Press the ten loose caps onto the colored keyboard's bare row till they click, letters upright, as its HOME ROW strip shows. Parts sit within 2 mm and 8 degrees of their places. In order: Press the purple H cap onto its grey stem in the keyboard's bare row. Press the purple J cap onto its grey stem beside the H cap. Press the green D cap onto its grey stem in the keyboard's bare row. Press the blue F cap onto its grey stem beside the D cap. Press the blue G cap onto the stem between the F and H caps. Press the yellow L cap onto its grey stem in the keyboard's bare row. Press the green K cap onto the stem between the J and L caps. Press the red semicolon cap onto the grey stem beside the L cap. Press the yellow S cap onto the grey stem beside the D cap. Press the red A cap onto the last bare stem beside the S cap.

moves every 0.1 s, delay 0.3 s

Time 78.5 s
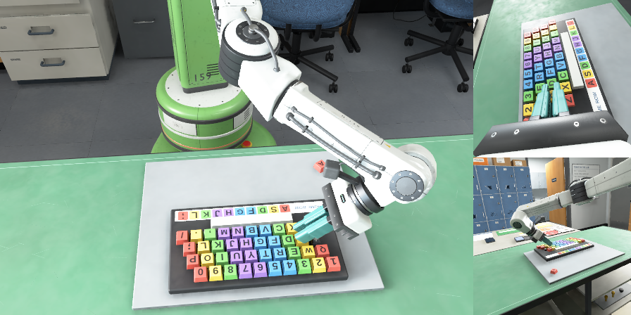C546 R528666359430571494491500600009e504597405

R500505501e501499501
R500506501e504498500
R500506501e501498501
Re499501501
hold
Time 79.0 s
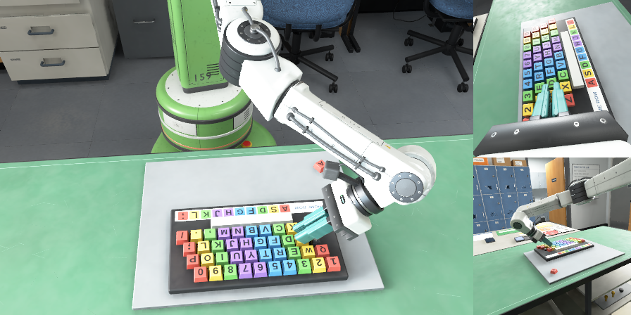C546 R528667359430571494491500600009e505597405

hold
R499501502
R501497504500499499524e496492498
R505489515500496500500e493482496
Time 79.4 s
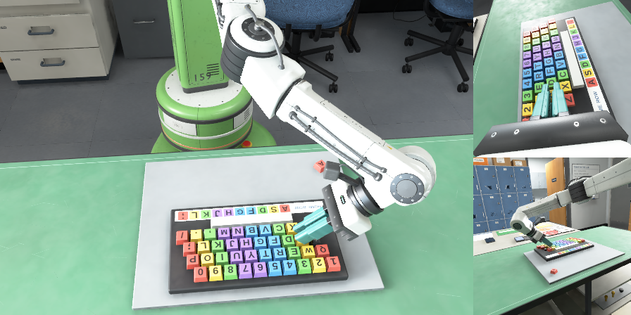C546 R528667359429570494491500600009e505596405

R510481528500492502500e493473495
R515485545500488503500e499467496
R518493556499485504500e510467498
R520497562499483505500e518477501
